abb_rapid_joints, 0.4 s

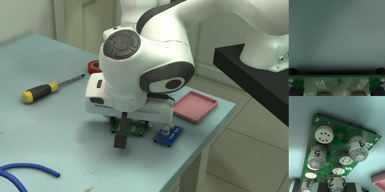R joints -54 57 69 123 -62 41 -26, 603 -176 57, 7 27 -96, -98 21 -1, 18. L joints 29 56 4 71 27 56 -107, 664 -87 16, -23 -37 -90, 84 -54 1, 74. Camera 980 659 595, -36 -77 -53, -92 40 4
T_ROB_R: MoveAbsJ [-53.6,57.0,69.0,123.4,-61.8,41.3,-25.5], vmax, fine, tool0;
T_ROB_R: g_MoveTo 17.6;
T_ROB_L: MoveAbsJ [28.8,56.3,4.0,70.9,27.0,56.3,-107.3], vmax, fine, tool0;
T_ROB_L: g_MoveTo 74.2;

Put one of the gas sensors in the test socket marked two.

T_ROB_R: MoveAbsJ [-54.7,61.7,71.6,121.7,-58.6,49.5,-50.6], vmax, fine, tool0;
T_ROB_R: g_MoveTo 0.2;
T_ROB_L: MoveAbsJ [28.8,56.4,4.0,70.8,26.9,56.4,-107.2], vmax, fine, tool0;
T_ROB_L: g_MoveTo 62.0;
